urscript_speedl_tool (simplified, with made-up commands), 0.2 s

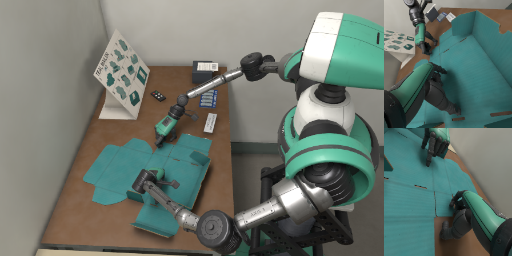R -136 1029 925, -7 99 -8, -73 -11 -67, 26, tips 16 18 106, 17 76 107, 6 44 74, -10 40 66, -22 39 60. L -145 1014 683, 0 100 2, -14 1 -99, 70, tips 15 12 122, 15 -101 125, 6 -44 75, -10 -40 66, -21 -39 60. Base. Camera 1028, -1 71 71, 100 2 0

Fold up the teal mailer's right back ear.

right: speedl(in_tool([0.006, 0.011, -0.002, 0.00, 0.00, 0.00]), a=5)
right: rq_move(182)
right: set_thumb([0.000, 0.000, 0.000])
right: set_index([0.000, 0.000, 0.000])
right: set_middle([0.000, 0.000, 0.000])
right: set_ring([0.000, 0.000, 0.000])
right: set_little([0.000, 0.000, 0.000])
left: speedl(in_tool([0.000, 0.000, 0.000, 0.00, 0.00, 0.00]), a=5)
left: rq_move(109)
left: set_thumb([0.000, 0.000, 0.000])
left: set_index([0.000, 0.000, 0.000])
left: set_middle([0.000, 0.000, 0.000])
left: set_ring([0.000, 0.000, 0.000])
left: set_little([0.000, 0.000, 0.000])
set_base([0.000, 0.000, 0.00])
